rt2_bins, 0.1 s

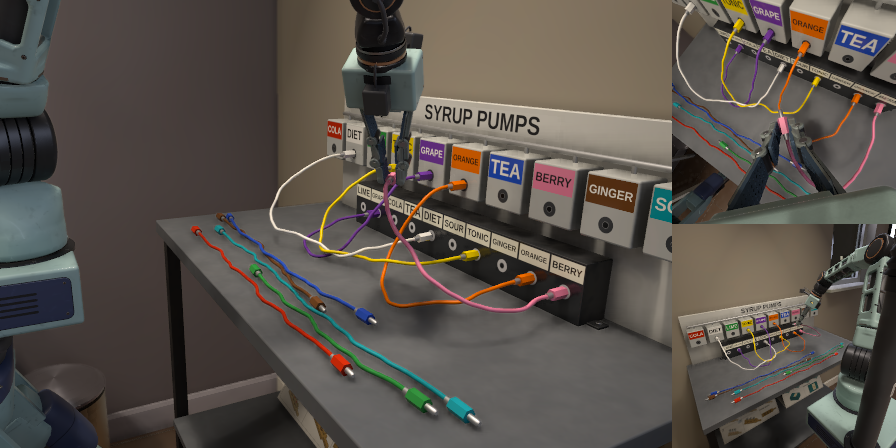R 535 -159 1070, 36 34 -87, 68 -73 -1, 15. Base. Camera 47 -869 1221, 47 84 -27, 88 -48 2

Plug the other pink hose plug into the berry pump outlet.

0 137 118 127 128 127 113 255 128 128 128
